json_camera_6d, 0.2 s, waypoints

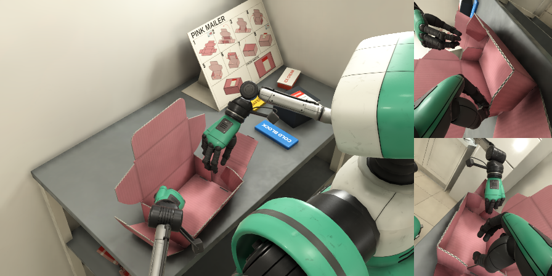R 32 74 1207, -13 80 58, -67 36 -65, 28, tips 15 26 124, 24 68 125, 6 68 125, -10 40 66, -21 39 60. L -123 206 1141, -49 43 76, -49 58 -65, 0, tips 13 -38 123, 18 -50 125, 7 -51 124, -10 -43 55, -22 -42 51. Base. Camera 983, 0 -74 -67
{"right": {"position": [0.032, 0.074, 1.207], "rotation": [0.735, 0.468, -0.491, -0.666, 0.364, -0.650], "gripper": 0.028, "thumb": [0.015, 0.026, 0.124], "index": [0.024, 0.068, 0.125], "middle": [0.006, 0.068, 0.125], "ring": [-0.010, 0.040, 0.066], "little": [-0.021, 0.039, 0.060]}, "left": {"position": [-0.123, 0.206, 1.141], "rotation": [0.717, 0.693, 0.076, -0.491, 0.580, -0.650], "gripper": 0.000, "thumb": [0.013, -0.038, 0.123], "index": [0.018, -0.050, 0.125], "middle": [0.007, -0.051, 0.124], "ring": [-0.010, -0.043, 0.055], "little": [-0.022, -0.042, 0.051]}, "base": [0.000, 0.000, 0.000]}

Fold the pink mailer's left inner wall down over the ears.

{"right": {"position": [0.048, 0.068, 1.219], "rotation": [0.731, 0.465, -0.499, -0.670, 0.352, -0.654], "gripper": 0.029, "thumb": [0.015, 0.025, 0.124], "index": [0.024, 0.069, 0.125], "middle": [0.006, 0.069, 0.125], "ring": [-0.010, 0.040, 0.066], "little": [-0.021, 0.039, 0.059]}, "left": {"position": [-0.125, 0.208, 1.142], "rotation": [0.722, 0.688, 0.067, -0.488, 0.577, -0.655], "gripper": 0.000, "thumb": [0.019, -0.064, 0.111], "index": [0.019, -0.037, 0.119], "middle": [0.005, -0.040, 0.119], "ring": [-0.010, -0.044, 0.055], "little": [-0.021, -0.041, 0.051]}, "base": [0.000, 0.000, 0.000]}
